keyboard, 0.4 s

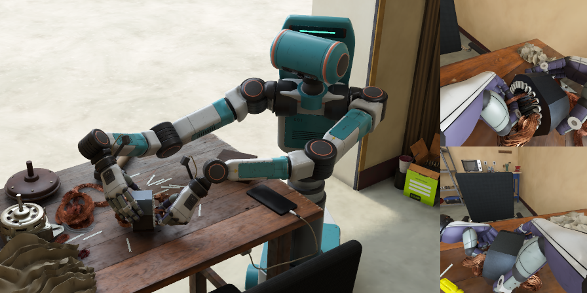R -232 1061 1559, 61 79 3, 6 -1 -100, 93, tips 15 -13 122, 23 104 119, 6 109 122, -11 109 118, -28 98 101. L -186 1104 1557, -80 55 24, 11 -27 96, 0, tips 18 -40 104, 19 -56 103, 7 -32 70, -8 -29 64, -17 -31 56. Camera 1145, 0 49 87, 100 0 0

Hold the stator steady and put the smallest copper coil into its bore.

R> x3 thumb 2 0 0 L> f1 s1 thumb -1 15 4 index -2 -13 4 middle 0 -2 12 ring -1 -2 14 little 0 -1 9
